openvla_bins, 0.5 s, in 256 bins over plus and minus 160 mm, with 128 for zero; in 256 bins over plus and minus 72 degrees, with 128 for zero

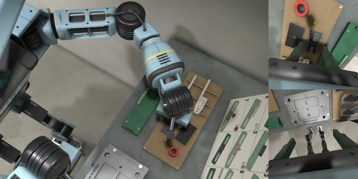R -171 223 768, 3 41 91, -49 81 -34, 110. L 132 114 1031, 2 40 92, -90 -40 19, 56. Base. Camera 1044, -3 -40 -91

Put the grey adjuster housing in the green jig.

128 128 128 128 128 128 255 129 136 155 128 130 131 121 128 128 128
